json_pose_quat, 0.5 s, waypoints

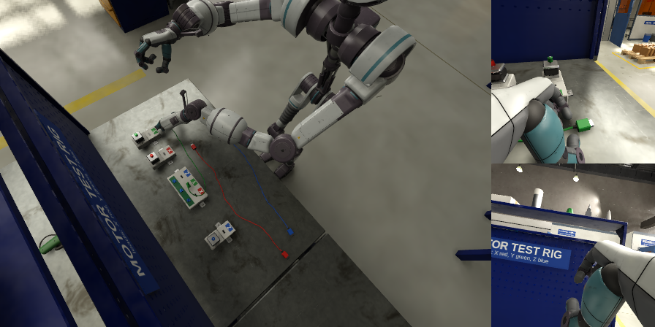R 698 -338 1264, 65 38 -65, 74 -17 65, 18, tips 24 31 134, 25 85 135, 9 54 93. L 709 -378 868, 0 -54 -84, -100 -1 0, 17, tips 24 -32 133, 26 -85 135, 9 -55 93. Base. Camera 887 359 1969, -30 -25 -92, -77 64 8
{"right": {"position": [0.698, -0.338, 1.264], "rotation": [0.102, 0.649, 0.637, 0.403], "gripper": 0.018, "thumb": [0.024, 0.031, 0.134], "index": [0.025, 0.085, 0.135], "middle": [0.009, 0.054, 0.093]}, "left": {"position": [0.709, -0.378, 0.868], "rotation": [0.201, 0.681, -0.675, 0.200], "gripper": 0.017, "thumb": [0.024, -0.032, 0.133], "index": [0.026, -0.085, 0.135], "middle": [0.009, -0.055, 0.093]}, "base": [0.000, 0.000, 0.000]}

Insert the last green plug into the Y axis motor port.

{"right": {"position": [0.698, -0.338, 1.265], "rotation": [0.101, 0.650, 0.637, 0.403], "gripper": 0.019, "thumb": [0.024, 0.031, 0.133], "middle": [0.009, 0.054, 0.092]}, "left": {"position": [0.709, -0.378, 0.856], "rotation": [0.202, 0.681, -0.675, 0.200], "thumb": [0.024, -0.031, 0.134], "index": [0.025, -0.084, 0.135]}}
